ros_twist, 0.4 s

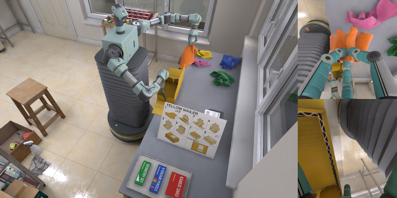R 334 -20 777, -24 7 -97, -83 51 25, 142, tips 0 -106 130, 96 55 129, -97 55 128. L 490 518 975, 0 -24 -97, 86 49 -12, 4, tips 0 11 146, 4 -5 149, -11 -8 145. Base. Camera 752 -1171 2036, -27 61 -75, 93 37 -3

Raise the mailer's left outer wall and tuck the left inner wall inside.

right_twist: {linear: {x: 0.000, y: 0.000, z: 0.000}, angular: {x: 0.00, y: 0.00, z: 0.00}}
right_gripper: {position: 0.142}
right_thumb: {thumb_x: 0.000, thumb_y: -0.005, thumb_z: -0.005}
right_index: {index_x: 0.000, index_y: 0.000, index_z: 0.000}
right_middle: {middle_x: 0.000, middle_y: 0.000, middle_z: 0.000}
left_twist: {linear: {x: 0.000, y: 0.000, z: 0.000}, angular: {x: 0.00, y: 0.00, z: 0.00}}
left_gripper: {position: 0.035}
left_thumb: {thumb_x: 0.000, thumb_y: 0.000, thumb_z: 0.000}
left_index: {index_x: 0.000, index_y: 0.000, index_z: 0.000}
left_middle: {middle_x: 0.000, middle_y: 0.000, middle_z: 0.000}
cmd_vel: {linear: {x: 0.000, y: 0.000}, angular: {z: 0.000}}
